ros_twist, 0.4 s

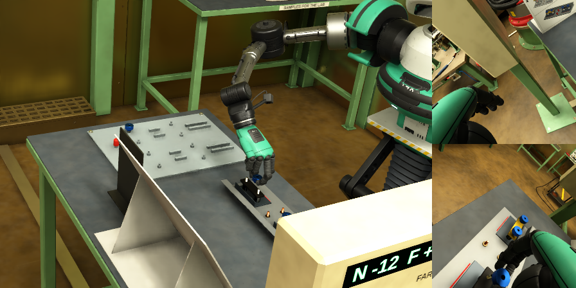R 488 -134 69, 0 0 -100, 0 100 0, 18, tips 15 31 124, 23 64 125, 6 64 125, -10 43 56, -22 42 51. L 352 481 229, 0 0 -100, -100 0 0, 96, tips 15 12 123, 21 -106 124, 4 -106 125, -13 -107 122, -28 -104 102. Base. Camera 1611 939 1018, -58 -65 -49, -78 62 11

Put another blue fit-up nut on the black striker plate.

right_twist: {linear: {x: -0.005, y: 0.017, z: -0.011}, angular: {x: -0.01, y: -0.01, z: 0.06}}
right_gripper: {position: 0.004}
right_thumb: {thumb_x: 0.000, thumb_y: 0.000, thumb_z: 0.000}
right_index: {index_x: 0.000, index_y: 0.000, index_z: 0.000}
right_middle: {middle_x: 0.000, middle_y: 0.000, middle_z: 0.000}
right_ring: {ring_x: 0.000, ring_y: 0.000, ring_z: 0.000}
right_little: {little_x: 0.000, little_y: 0.000, little_z: 0.000}
left_twist: {linear: {x: 0.000, y: 0.000, z: 0.000}, angular: {x: 0.00, y: 0.00, z: 0.00}}
left_gripper: {position: 0.096}
left_thumb: {thumb_x: 0.000, thumb_y: 0.000, thumb_z: 0.000}
left_index: {index_x: 0.000, index_y: 0.000, index_z: 0.000}
left_middle: {middle_x: 0.000, middle_y: 0.000, middle_z: 0.000}
left_ring: {ring_x: 0.000, ring_y: 0.000, ring_z: 0.000}
left_little: {little_x: 0.000, little_y: 0.000, little_z: 0.000}
cmd_vel: {linear: {x: 0.000, y: 0.000}, angular: {z: 0.000}}
